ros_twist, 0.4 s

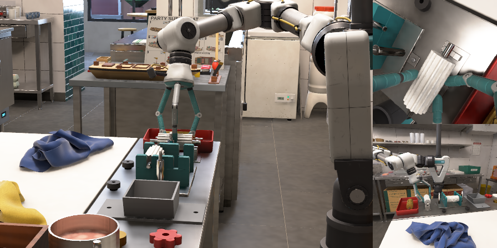R 457 -132 898, -5 37 -93, 12 -92 -37, 38, tips 0 -34 199, 15 14 197, -16 14 197. Base. Camera 83 1391 1309, 22 -95 -23, -97 -23 2

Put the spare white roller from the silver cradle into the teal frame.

twist: {linear: {x: -0.001, y: 0.002, z: 0.032}, angular: {x: 0.00, y: 0.00, z: 0.00}}
gripper: {position: 0.023}
thumb: {thumb_x: 0.000, thumb_y: -0.006, thumb_z: 0.000}
index: {index_x: 0.014, index_y: 0.000, index_z: 0.003}
middle: {middle_x: -0.016, middle_y: 0.001, middle_z: 0.005}
cmd_vel: {linear: {x: 0.000, y: 0.000}, angular: {z: 0.000}}
